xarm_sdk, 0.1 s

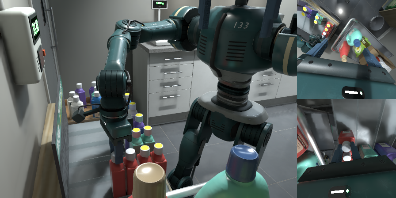R 566 -5 132, 0 0 -100, -26 -97 0, 26. L 438 199 479, 0 0 -100, 0 100 0, 110. Base. Camera 834 409 529, -61 -67 -42, -74 67 1
right.set_servo_cartesian([565.9, -5.1, 132.1, -179.9, -0.1, -14.9])
right.set_gripper_position(198)
left.set_servo_cartesian([437.8, 198.9, 479.3, -180.0, 0.1, -180.0])
left.set_gripper_position(850)
base.move(0.0, 0.0, 0.0)

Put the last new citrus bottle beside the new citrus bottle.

right.set_servo_cartesian([565.2, -5.8, 132.1, -179.9, -0.1, -14.9])
right.set_gripper_position(314)
left.set_servo_cartesian([437.7, 198.9, 479.4, -180.0, 0.1, -180.0])
